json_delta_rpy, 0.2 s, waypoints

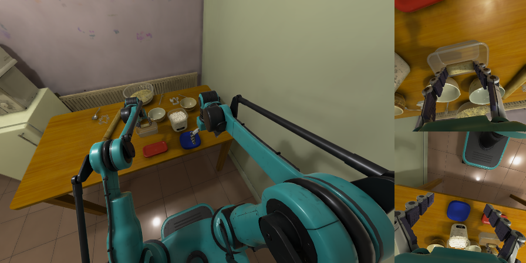R 418 -214 251, 0 0 -100, 0 100 0, 116. L 799 105 97, 25 0 -97, 0 100 0, 66. Camera 47 -27 821, 59 -22 -77, -35 -94 0

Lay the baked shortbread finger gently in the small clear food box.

{"right": {"position": {"x": -0.2, "y": 0.0, "z": 0.1}, "rotation": {"roll": 0.0, "pitch": -0.1, "yaw": 0.0}}, "left": {"position": {"x": 0.1, "y": 0.2, "z": 0.0}, "rotation": {"roll": 0.0, "pitch": 0.0, "yaw": 0.1}, "grip": 0.55}}
